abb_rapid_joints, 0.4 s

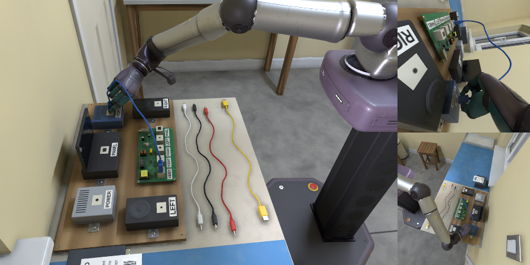R joints 5 86 -39 50 -63 -80 9, 764 -71 67, 70 18 -69, -1 97 25, 3, tips 6 35 123, 17 61 126, 6 45 62, -10 43 56, -22 42 50. Torso joints 709. Base. Camera 546 690 656, -5 -74 -68, -100 4 3
MoveAbsJ [5.2,86.3,-38.8,50.2,-62.6,-79.5,9.2], vmax, fine, tool0;
g_MoveTo 2.7;
Set_thumb [5.6,35.4,122.7];
Set_index [17.1,61.3,125.7];
Set_middle [6.2,44.8,62.1];
Set_ring [-10.1,43.0,55.9];
Set_little [-22.0,41.6,50.4];
Set_torso [709.2];
Set_base [0.0,0.0,0.0];

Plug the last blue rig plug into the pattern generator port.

MoveAbsJ [2.2,83.0,-36.7,59.3,-57.9,-74.4,7.1], vmax, fine, tool0;
g_MoveTo 0.0;
Set_thumb [17.1,61.2,112.9];
Set_index [20.7,32.4,112.1];
Set_middle [6.1,44.8,62.1];
Set_ring [-10.1,42.5,56.0];
Set_little [-21.5,41.7,50.7];
Set_base [0.1,0.0,0.0];
